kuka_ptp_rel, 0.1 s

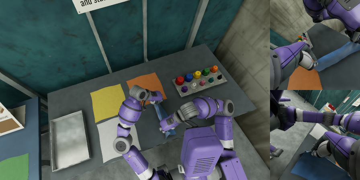R joints 154 25 -61 106 119 -82 4, 404 49 109, -1 -1 -100, 0 100 -1, 0, tips 15 41 125, 23 54 125, 8 53 126, -10 43 55. L joints 157 27 -73 68 124 -93 -36, 575 49 125, 0 0 -100, 0 100 0, 0, tips 15 -43 122, 17 -57 123, 6 -45 62, -10 -44 55. Torso joints 109. Base. Camera 258 221 989, 46 -8 -88, -30 -95 -8

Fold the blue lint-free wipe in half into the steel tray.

R: PTP_REL {A1 -0.22, A2 -1.02, A3 1.72, A4 -1.31, A5 -0.34, A6 -1.80, A7 0.37}
R: GRIP(0.1)
L: PTP_REL {A1 0.75, A2 -0.63, A3 0.11, A4 -1.40, A5 0.20, A6 -0.81, A7 -0.17}
